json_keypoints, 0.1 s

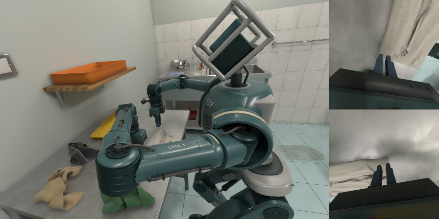R 405 -119 878, 0 1 -100, -2 -100 -1, 12. L 427 139 879, 0 0 -100, -100 1 0, 9. Base. Camera 121 606 1330, 28 -86 -42, -96 -26 -10
{"right": {"points": [404.7, -120.7, 998.1, 405.2, -103.2, 878.3, 404.7, -135.2, 877.9]}, "left": {"points": [426.9, 139.4, 998.8, 412.7, 139.0, 878.8, 441.6, 138.8, 878.8]}, "base": [0.0, 0.0, 0.000]}

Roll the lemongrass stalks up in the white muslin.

{"right": {"points": [403.5, -121.8, 988.1, 404.0, -106.1, 868.3, 403.5, -134.4, 868.0]}, "left": {"points": [428.5, 139.3, 988.1, 415.5, 138.9, 868.1, 442.0, 138.7, 868.1]}, "base": [0.1, 0.1, 0.000]}
